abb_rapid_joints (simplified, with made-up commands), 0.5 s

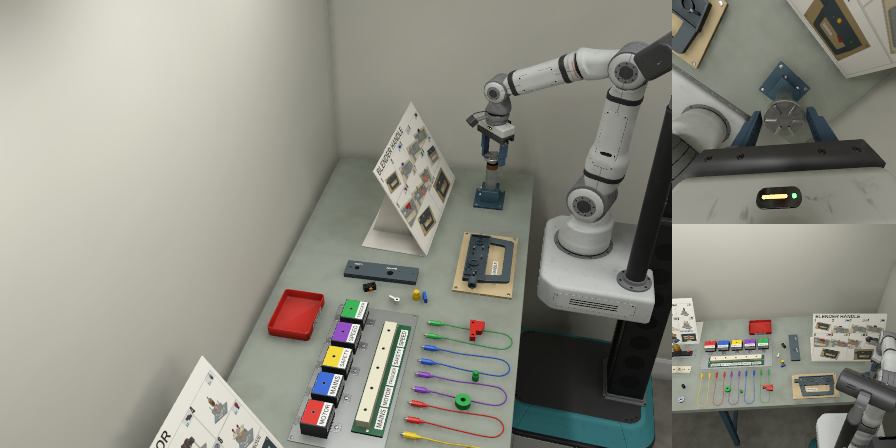R joints 20 -11 129 0 62 113, 348 -102 158, 0 0 -100, 74 -67 0, 64. Torso joints 415. Base. Camera 202 1760 1269, 27 -76 -59, -95 -30 -5
MoveAbsJ [19.5,-10.6,129.2,0.0,61.6,112.8], v10, fine, tool0;
g_MoveTo 64.1;
Set_torso [414.8];
Set_base [0.0,0.0,0.0];

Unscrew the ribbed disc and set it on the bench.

MoveAbsJ [19.7,-10.6,129.2,0.2,61.6,165.2], v10, fine, tool0;
Set_base [0.2,0.0,0.0];
